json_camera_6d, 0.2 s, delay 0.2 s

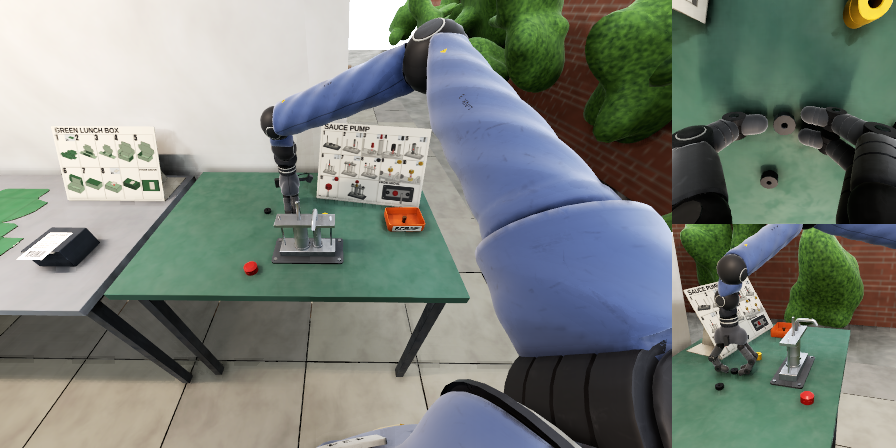R -166 -48 952, 0 74 67, 16 66 -73, 37, tips 0 -31 159, 15 29 160, -15 29 160. Camera 609, 0 -74 -67
{"arm": {"position": [-0.166, -0.048, 0.952], "rotation": [0.987, -0.111, 0.118, 0.162, 0.663, -0.730], "gripper": 0.037, "thumb": [0.000, -0.031, 0.159], "index": [0.015, 0.029, 0.160], "middle": [-0.015, 0.029, 0.160]}}

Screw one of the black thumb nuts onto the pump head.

{"arm": {"position": [-0.166, -0.048, 0.953], "rotation": [0.987, -0.109, 0.119, 0.162, 0.656, -0.737], "gripper": 0.012, "thumb": [0.000, -0.017, 0.159], "index": [0.015, 0.017, 0.160], "middle": [-0.015, 0.017, 0.160]}}
